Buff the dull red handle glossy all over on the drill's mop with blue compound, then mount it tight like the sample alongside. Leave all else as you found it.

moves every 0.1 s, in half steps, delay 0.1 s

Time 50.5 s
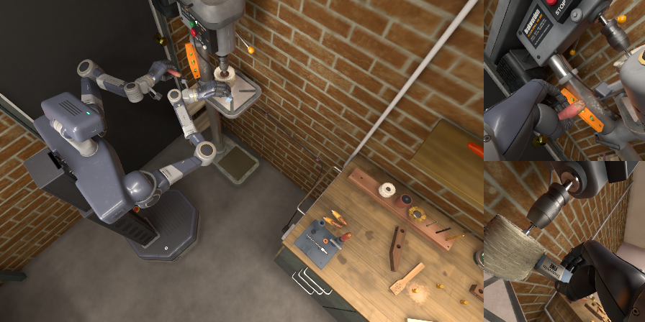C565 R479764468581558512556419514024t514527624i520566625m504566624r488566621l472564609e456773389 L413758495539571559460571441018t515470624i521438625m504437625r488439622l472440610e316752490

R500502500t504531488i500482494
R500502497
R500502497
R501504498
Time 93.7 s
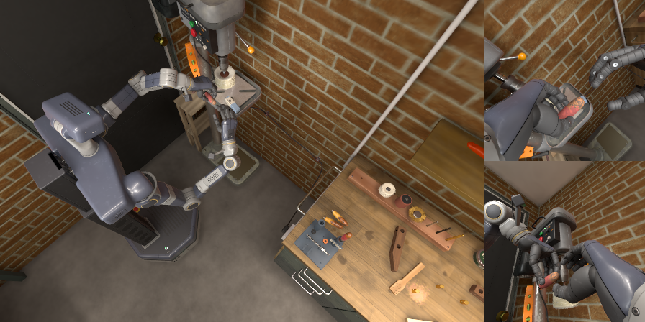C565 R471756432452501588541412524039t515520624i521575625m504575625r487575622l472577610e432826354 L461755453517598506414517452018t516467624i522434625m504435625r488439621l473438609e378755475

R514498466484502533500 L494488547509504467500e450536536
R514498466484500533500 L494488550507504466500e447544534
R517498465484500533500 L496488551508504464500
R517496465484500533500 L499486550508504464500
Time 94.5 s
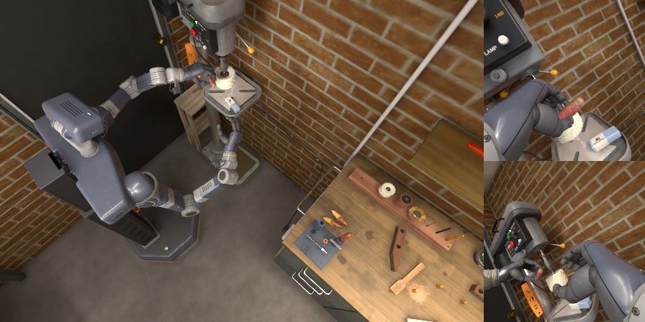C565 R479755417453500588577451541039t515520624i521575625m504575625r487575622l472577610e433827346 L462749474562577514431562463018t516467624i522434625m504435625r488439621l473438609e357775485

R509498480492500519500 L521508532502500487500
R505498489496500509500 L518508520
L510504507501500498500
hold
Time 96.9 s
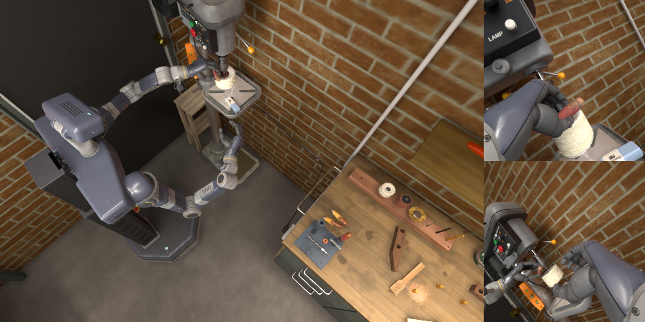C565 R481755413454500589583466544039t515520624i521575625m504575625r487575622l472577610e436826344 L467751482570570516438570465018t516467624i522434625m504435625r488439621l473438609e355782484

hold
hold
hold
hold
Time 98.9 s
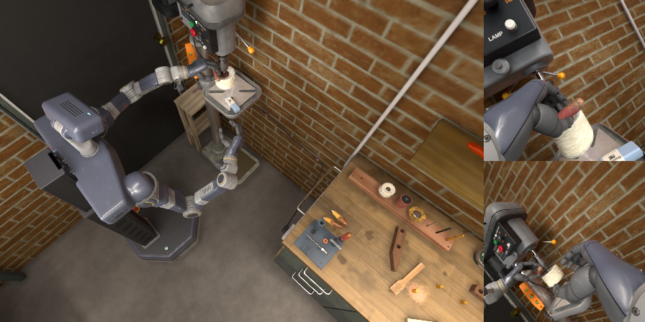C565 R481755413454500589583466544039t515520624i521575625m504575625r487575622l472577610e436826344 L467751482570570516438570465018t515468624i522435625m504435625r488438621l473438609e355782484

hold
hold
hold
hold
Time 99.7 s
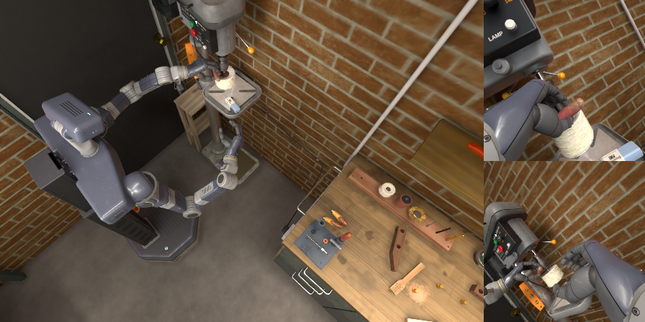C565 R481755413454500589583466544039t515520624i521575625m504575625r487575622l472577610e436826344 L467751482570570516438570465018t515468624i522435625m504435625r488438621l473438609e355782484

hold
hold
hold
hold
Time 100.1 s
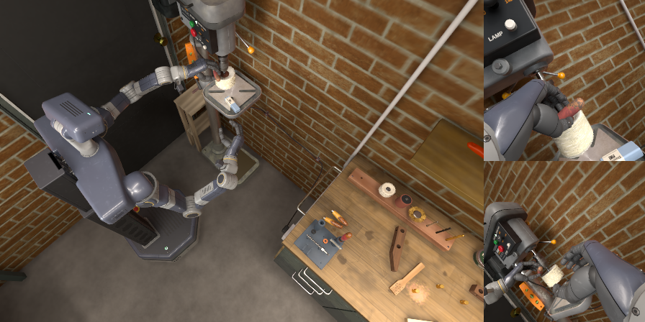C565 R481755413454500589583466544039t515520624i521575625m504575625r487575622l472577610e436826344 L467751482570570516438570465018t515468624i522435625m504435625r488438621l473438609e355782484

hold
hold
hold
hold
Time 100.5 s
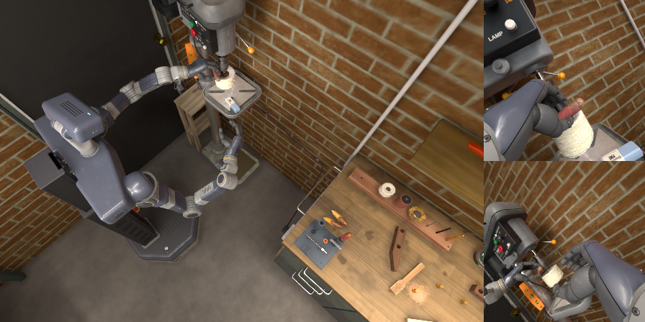C565 R481755413454500589583466544039t515520624i521575625m504575625r487575622l472577610e436826344 L467751482570570516438570465018t515468624i522435625m504435625r488438621l473438609e355782484

hold
hold
hold
hold
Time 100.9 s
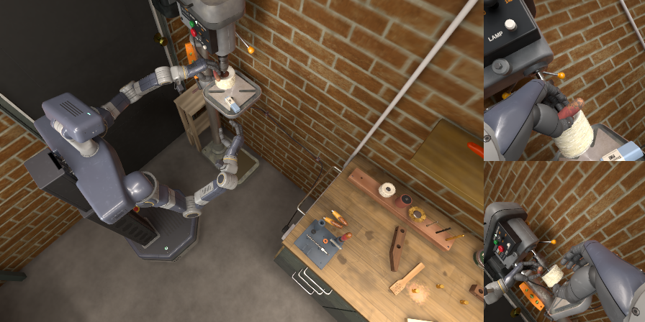C565 R481755413454500589583466544039t515520624i521575625m504575625r487575622l472577610e436826344 L467751482570570516438570465018t515468624i522435625m504435625r488438621l473438609e355782484

hold
hold
hold
hold
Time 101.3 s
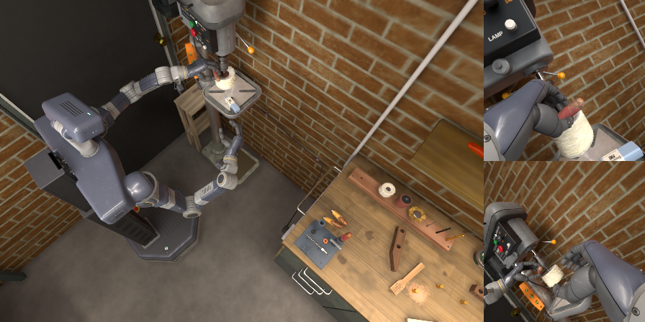C565 R481755413454500589583466544039t515520624i521575625m504575625r487575622l472577610e436826344 L467751482570570516438570465018t515468624i522435625m504435625r488438621l473438609e355782484

hold
hold
hold
hold
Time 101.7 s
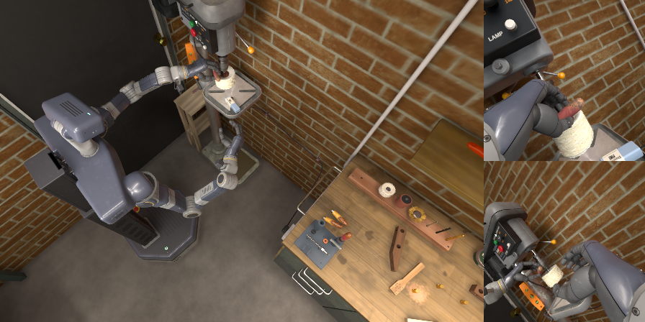C565 R481755413454500589583466544039t515520624i521575625m504575625r487575622l472577610e436826344 L467751482570570516438570465018t515468624i522435625m504435625r488438621l473438609e355782484

hold
hold
hold
hold
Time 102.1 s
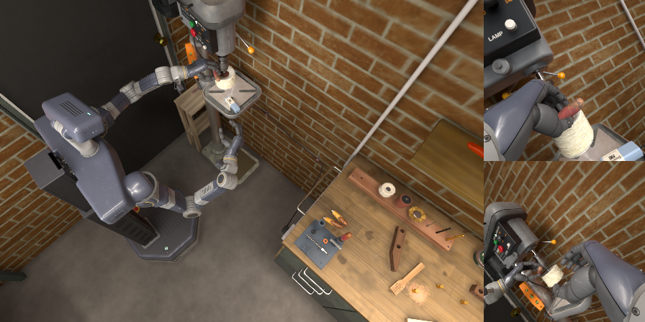C565 R481755413454500589583466544039t515520624i521575625m504575625r487575622l472577610e436826344 L467751482570570516438570465018t515468624i522435625m504435625r488438621l473438609e355782484

hold
hold
hold
Lt502470487
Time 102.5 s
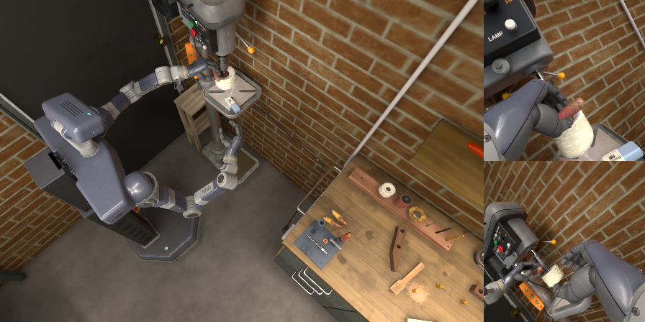C565 R481755413454500589583466544039t515520624i521575625m504575625r487575622l472577610e436826344 L467751482570570516438570465018t515468624i522435625m504435625r488438621l473438609e355782484

hold
hold
hold
hold
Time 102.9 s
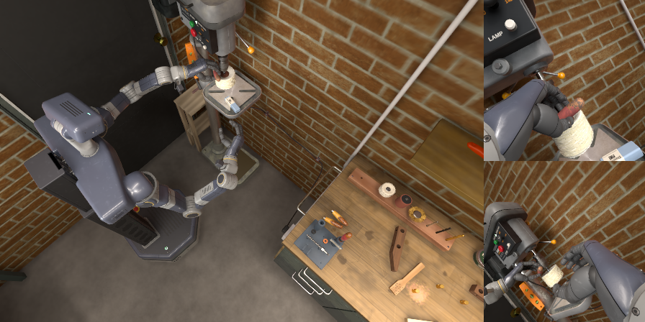C565 R481755413454500589583466544039t515520624i521575625m504575625r487575622l472577610e436826344 L467751482570570516438570465018t515468624i522435625m504435625r488438621l473438609e355782484

hold
hold
hold
hold
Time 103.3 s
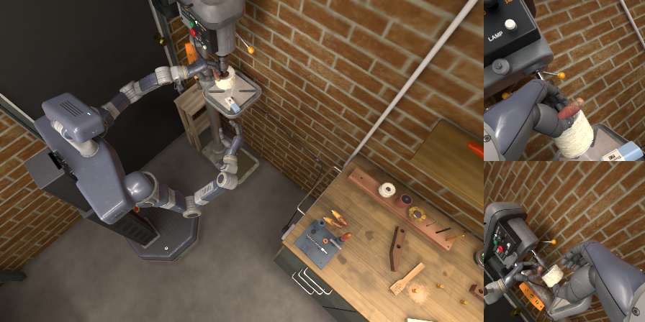C565 R481755413454500589583466544039t515520624i521575625m504575625r487575622l472577610e436826344 L467751482570570516438570465018t515468624i522435625m504435625r488438621l473438609e355782484

hold
hold
hold
hold
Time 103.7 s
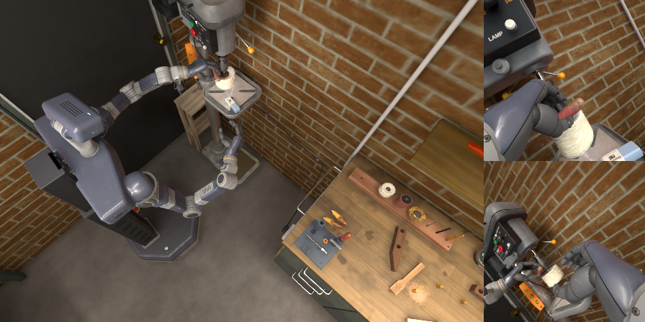C565 R481755413454500589583466544039t515520624i521575625m504575625r487575622l472577610e436826344 L467751482570570516438570465018t515468624i522435625m504435625r488438621l473438609e355782484

hold
hold
hold
hold
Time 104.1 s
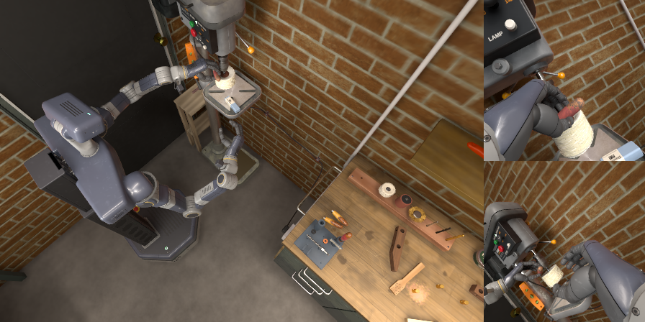C565 R481755413454500589583466544039t515520624i521575625m504575625r487575622l472577610e436826344 L467751482570570516438570465018t515468624i522435625m504435625r488438621l473438609e355782484

hold
hold
hold
hold
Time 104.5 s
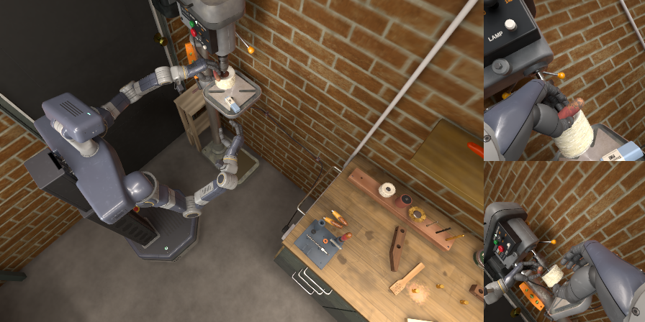C565 R481755413454500589583466544039t515520624i521575625m504575625r487575622l472577610e436826344 L467751482570570516438570465018t515468624i522435625m504435625r488438621l473438609e355782484

hold
hold
hold
hold
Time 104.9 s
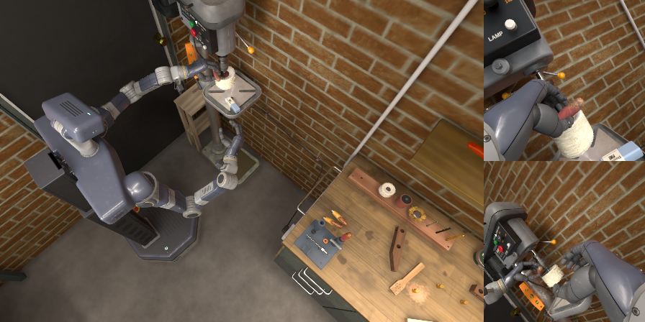C565 R481755413454500589583466544039t515520624i521575625m504575625r487575622l472577610e436826344 L467751482570570516438570465018t515468624i522435625m504435625r488438621l473438609e355782484

hold
hold
hold
hold
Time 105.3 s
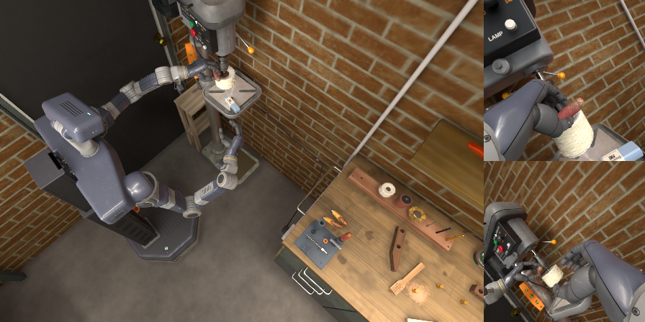C565 R481755413454500589583466544039t515520624i521575625m504575625r487575622l472577610e436826344 L467751482570570516438570465018t515468624i522435625m504435625r488438621l473438609e355782484

hold
hold
hold
hold
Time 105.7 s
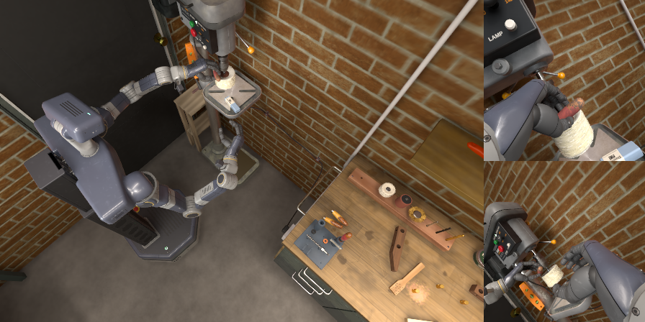C565 R481755413454500589583466544039t515520624i521575625m504575625r487575622l472577610e436826344 L467751482570570516438570465018t515468624i522435625m504435625r488438621l473438609e355782484

hold
hold
hold
hold
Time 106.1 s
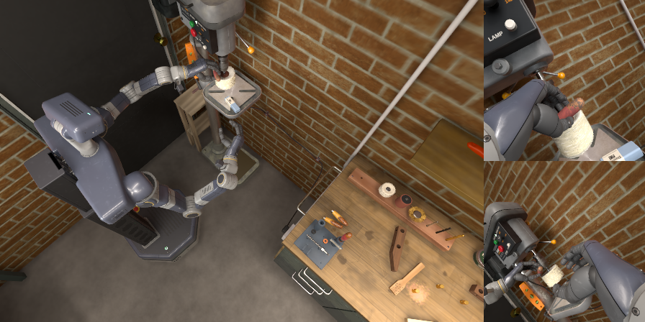C565 R481755413454500589583466544039t515520624i521575625m504575625r487575622l472577610e436826344 L467751482570570516438570465018t515468624i522435625m504435625r488438621l473438609e355782484

hold
hold
hold
hold
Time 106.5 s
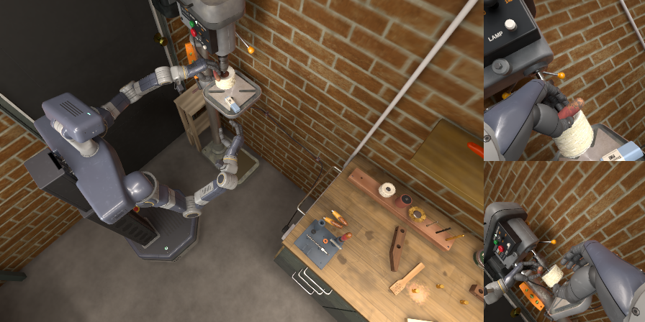C565 R481755413454500589583466544039t515520624i521575625m504575625r487575622l472577610e436826344 L467751482570570516438570465018t515468624i522435625m504435625r488438621l473438609e355782484

hold
hold
hold
hold
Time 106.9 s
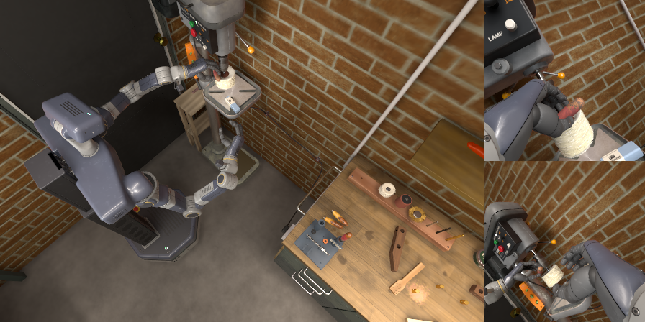C565 R481755413454500589583466544039t515520624i521575625m504575625r487575622l472577610e436826344 L467751482570570516438570465018t515468624i522435625m504435625r488438621l473438609e355782484

hold
hold
hold
hold
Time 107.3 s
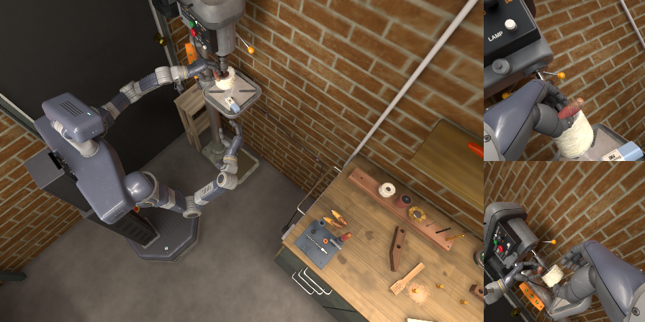C565 R481755413454500589583466544039t515520624i521575625m504575625r487575622l472577610e436826344 L467751482570570516438570465018t515468624i522435625m504435625r488438621l473438609e355782484

hold
hold
hold
hold
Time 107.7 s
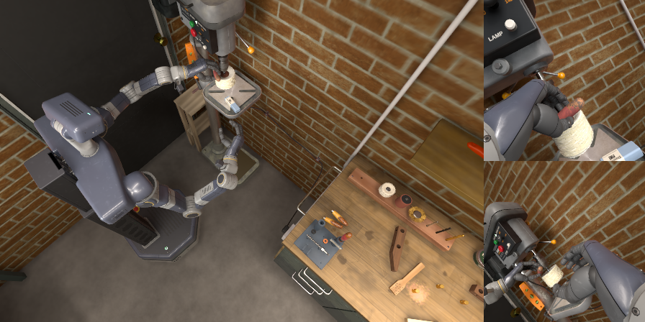C565 R481755413454500589583466544039t515520624i521575625m504575625r487575622l472577610e436826344 L467751482570570516438570465018t515468624i522435625m504435625r488438621l473438609e355782484

hold
hold
hold
Li498518493
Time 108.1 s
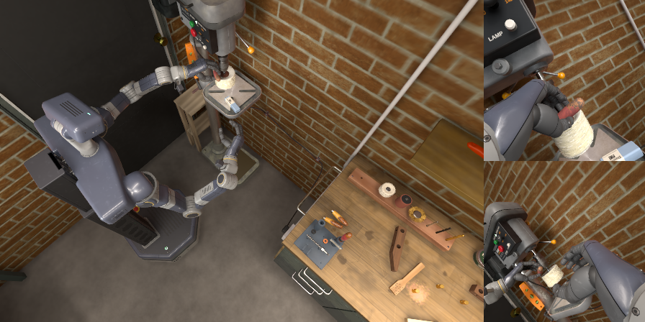C565 R481755413454500589583466544039t515520624i521575625m504575625r487575622l472577610e436826344 L467751482570570516438570465018t515468624i522435625m504435625r488438621l473438609e355782484

hold
hold
hold
hold
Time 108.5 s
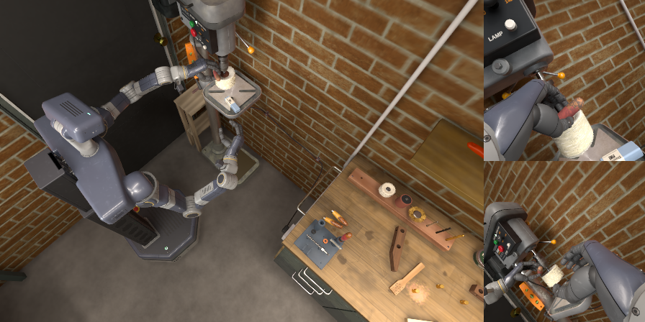C565 R481755413454500589583466544039t515520624i521575625m504575625r487575622l472577610e436826344 L467751482570570516438570465018t515468624i520435625m504435625r488439621l473438609e355782484

hold
hold
hold
hold
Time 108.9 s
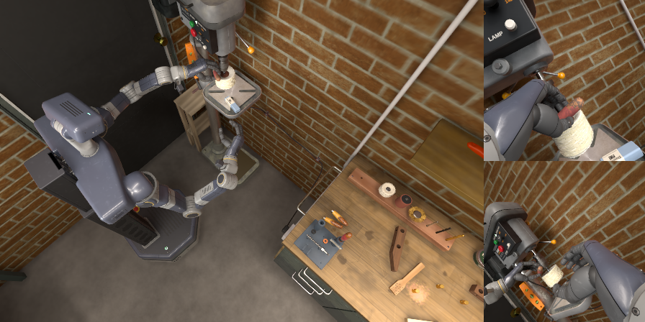C565 R481755413454500589583466544039t515520624i521575625m504575625r487575622l472577610e436826344 L467751482570570516438570465018t515468624i520435625m504435625r488439621l473438609e355782484

hold
hold
hold
hold
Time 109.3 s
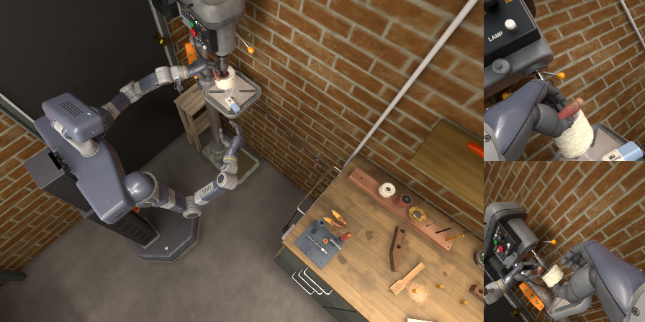C565 R481755413454500589583466544039t515520624i521575625m504575625r487575622l472577610e436826344 L467751482570570516438570465018t515468624i520435625m504435625r488439621l473438609e355782484

hold
hold
hold
hold
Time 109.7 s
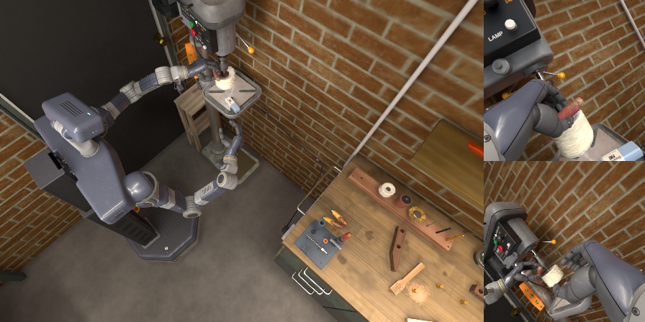C565 R481755413454500589583466544039t515520624i521575625m504575625r487575622l472577610e436826344 L467751482570570516438570465018t515468624i520435625m504435625r488439621l473438609e355782484

hold
hold
hold
hold
